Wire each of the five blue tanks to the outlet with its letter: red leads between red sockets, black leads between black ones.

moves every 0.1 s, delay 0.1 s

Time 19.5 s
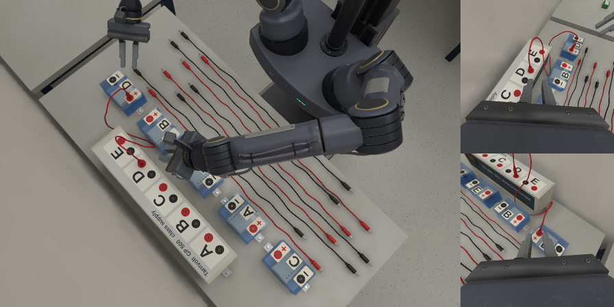C573 R422737388485573434401485505021e480659477 L456726316437574522540506592018e568662312

R509474500525491509500 L539495478490502487500
R508477499524491508500 L539496478490502487500
R508484498523492507500 L543500476489503486500
R509493497521493507500 L548504473488503485500
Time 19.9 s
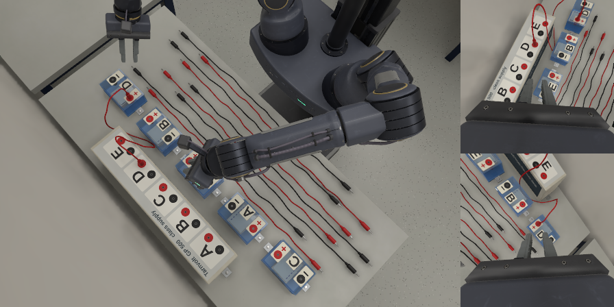C573 R426727388482591463405475484021e488646463 L473724306453587512544512589018e574654316

R511502496518494507500 L553508469487503483500
R512508495516494506500 L557511467486503482500
R512511495516494505500 L558512466485503482500
R511511494516495505500 L557511467485503482500
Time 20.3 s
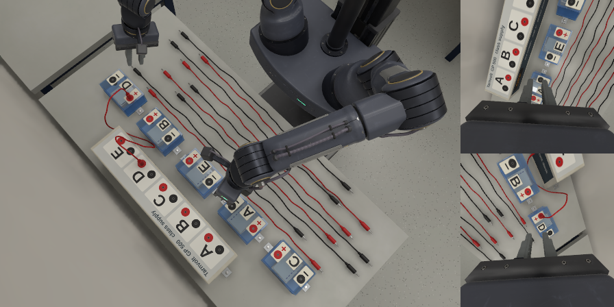C573 R430729386475596487409472468021e487645456 L497728292477597495552517584018e581649320

R511511494516495505500 L558511466485503481500
R512511495516494505500 L558511466485503481500
R511513495517493506500 L558513466485503481500
R511515495519493507500 L557515467485503481500
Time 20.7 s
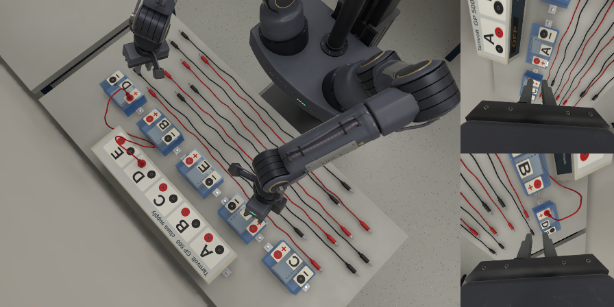C573 R435734383468594508415475454021e482647447 L522733277503596474561519577018e585646323

R510518496521493507500 L556518467485503481500
R510520496522492507500 L554520468485503482500
R508522497520493507500e486519460 L549523471487503484500
R506523498517494506500e487520464 L540525476489503487500
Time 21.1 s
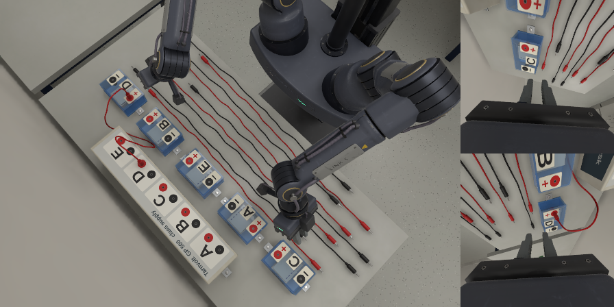C573 R439742381456584532423484438021e477652431 L546741263527584453569518570018e585645323

R503529500511496504500e488521471 L527530484492502491500
R501534501505498502500 L514534492496501495500
R499536503 L506536496
R498535504 L503535497
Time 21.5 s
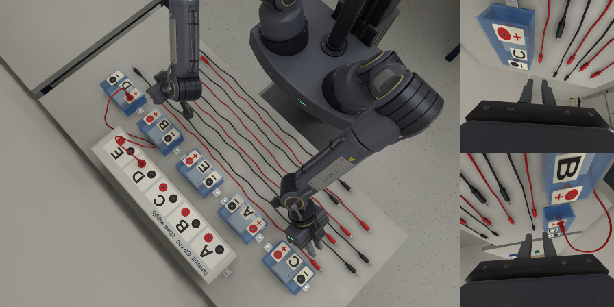C573 R439756381450576541427489432021e472661418 L556755256535576445573515567018e579650319

R498527503 L501527498
R499519502 L502518499
R500508501 L501508501
hold
